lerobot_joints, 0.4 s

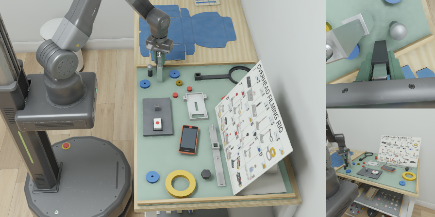R joints -39 49 98 0 33 -27, 447 229 73, 0 -1 -100, -92 40 0, 23. Torso joints 483. Base. Camera 411 -1125 1285, 2 66 -75, 100 -4 -1
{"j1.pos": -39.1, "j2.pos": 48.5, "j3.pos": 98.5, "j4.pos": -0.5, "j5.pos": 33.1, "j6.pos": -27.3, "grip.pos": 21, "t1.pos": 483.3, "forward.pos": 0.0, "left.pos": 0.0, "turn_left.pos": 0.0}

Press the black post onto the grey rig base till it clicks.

{"j1.pos": -34.0, "j2.pos": 45.3, "j3.pos": 97.0, "j4.pos": -0.4, "j5.pos": 37.9, "j6.pos": -33.9, "grip.pos": 0, "t1.pos": 483.3, "forward.pos": 0.0, "left.pos": -0.1, "turn_left.pos": 0.0}
